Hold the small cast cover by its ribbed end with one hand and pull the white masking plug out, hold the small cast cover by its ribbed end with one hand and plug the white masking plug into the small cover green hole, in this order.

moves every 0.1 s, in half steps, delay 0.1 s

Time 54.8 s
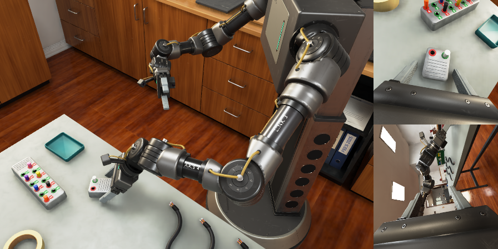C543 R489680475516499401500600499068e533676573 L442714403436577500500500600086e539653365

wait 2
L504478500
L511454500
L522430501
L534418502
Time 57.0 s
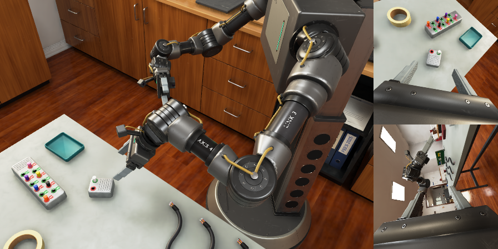C543 R489680474516499401500600499068e533676573 L456686404436577500500500600086e540641357

hold
hold
hold
hold
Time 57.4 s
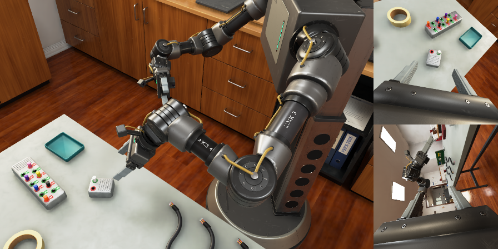C543 R489680474516499401500600499068e533676573 L456686404436577500500500600086e540641357

hold
hold
hold
hold
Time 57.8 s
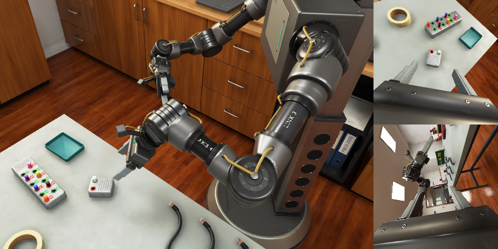C543 R489680475516499401500600499068e533676573 L456686404436577500500500600086e540641357

done
